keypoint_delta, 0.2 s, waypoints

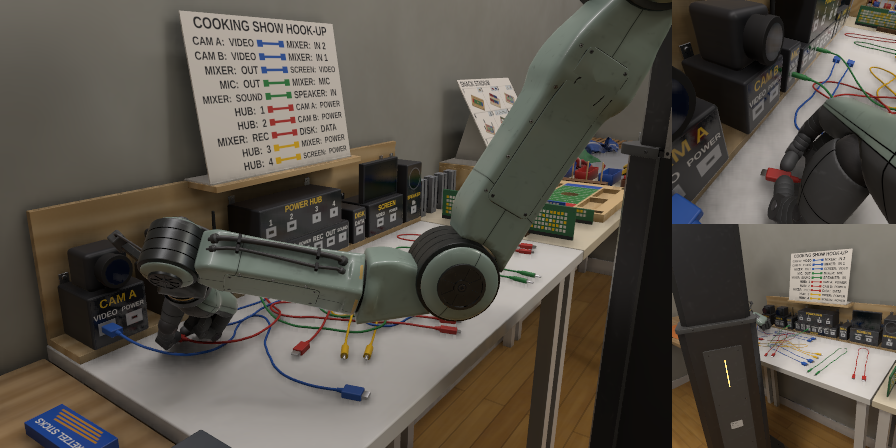R -250 414 793, -43 88 19, 50 6 86, 0, tips 21 42 129, 24 68 132, 8 53 77, -13 50 69. Base. Camera 426, 0 27 96, 100 1 0

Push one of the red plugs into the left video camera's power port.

R502500499t502511494i502488493m500501499r500500499 B500500500
